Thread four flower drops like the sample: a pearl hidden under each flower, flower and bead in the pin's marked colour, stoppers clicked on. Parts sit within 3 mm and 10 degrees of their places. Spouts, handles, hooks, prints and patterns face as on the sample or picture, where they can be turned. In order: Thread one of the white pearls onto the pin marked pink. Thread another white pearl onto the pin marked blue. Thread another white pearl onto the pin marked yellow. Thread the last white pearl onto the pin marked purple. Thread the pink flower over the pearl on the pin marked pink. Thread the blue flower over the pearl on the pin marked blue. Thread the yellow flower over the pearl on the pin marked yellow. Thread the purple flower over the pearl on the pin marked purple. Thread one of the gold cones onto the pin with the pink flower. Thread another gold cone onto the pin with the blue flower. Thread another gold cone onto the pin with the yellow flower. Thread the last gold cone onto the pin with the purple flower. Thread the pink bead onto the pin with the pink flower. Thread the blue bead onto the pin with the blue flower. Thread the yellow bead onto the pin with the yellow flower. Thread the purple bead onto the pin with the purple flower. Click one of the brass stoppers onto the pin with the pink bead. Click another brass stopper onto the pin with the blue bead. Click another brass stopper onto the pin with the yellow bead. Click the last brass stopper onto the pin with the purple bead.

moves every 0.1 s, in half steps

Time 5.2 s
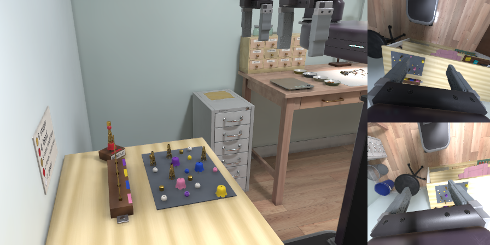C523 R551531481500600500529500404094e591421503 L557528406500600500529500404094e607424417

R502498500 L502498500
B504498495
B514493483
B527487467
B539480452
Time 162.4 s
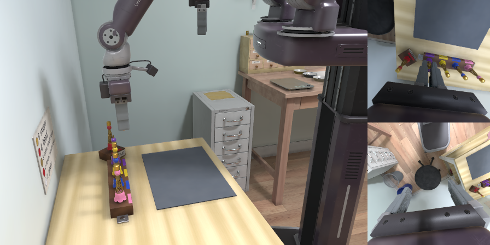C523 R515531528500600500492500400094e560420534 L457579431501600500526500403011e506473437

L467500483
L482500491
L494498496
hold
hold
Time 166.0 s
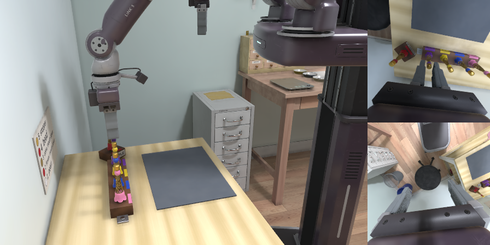C523 R515531528500600500492500400094e560420534 L452584429500600500526500403021e503480435

L512492504
L526484507
L546470506
L566458500500500500540
L573444481500500500540
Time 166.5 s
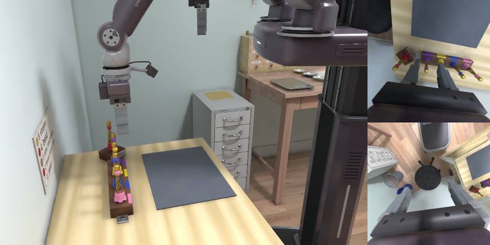C523 R515531528500600500492500400094e560420534 L458580430500600500526500403044e508471435

L577438465500500500534
L573440457
L565446460
L551456466
L541464472
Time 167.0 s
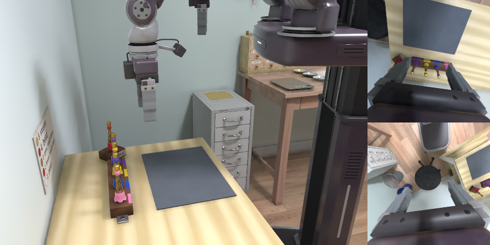C523 R515531528500600500492500400094e559420534 L477565420499600500526501403094e521454431

L529476483
L520484489
hold
L504496498
hold
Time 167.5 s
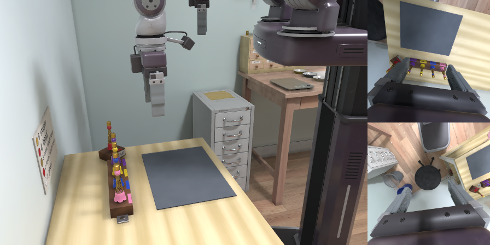C523 R515531528500600500492500400094e559420534 L481561418500600500526500403094e525451430

hold
hold
hold
hold
hold
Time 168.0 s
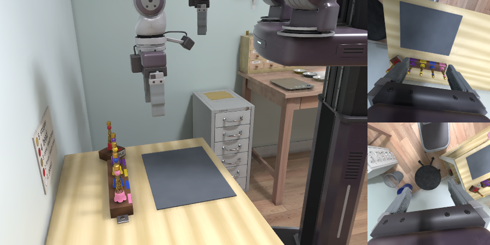C523 R515531528500600500492500400094e559420534 L481561418500600500526500403094e525451430

hold
hold
hold
hold
hold
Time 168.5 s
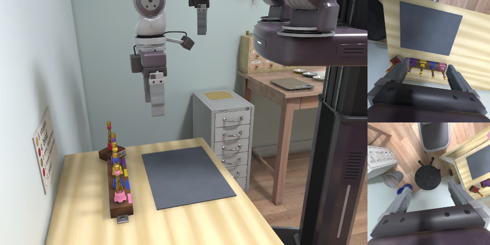C523 R515531528500600500492500400094e559420534 L481561418500600500526500403094e524451430

done
